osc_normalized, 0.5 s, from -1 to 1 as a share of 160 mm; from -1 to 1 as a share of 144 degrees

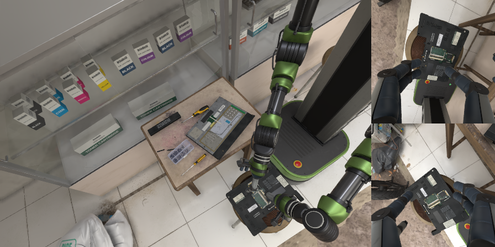R 551 88 680, 39 0 -92, -49 -85 -20, 80, tips 0 -49 146, 12 48 147, -12 48 147. L 521 235 669, 4 -14 -99, 17 -97 14, 45, tips 0 32 145, 12 -31 147, -12 -31 147. Camera 734 207 1608, -10 -48 -87, -84 51 -18

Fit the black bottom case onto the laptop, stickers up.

[0.001, 0.000, -0.282, 0.000, 0.000, 0.000, -0.27, 0.000, 0.000, 0.000, 0.000, 0.000, 0.000, 0.000, 0.000, 0.000, -0.001, 0.001, -0.279, 0.000, 0.000, 0.000, 0.28, 0.000, 0.000, 0.000, 0.000, 0.000, 0.000, 0.000, 0.000, 0.000]
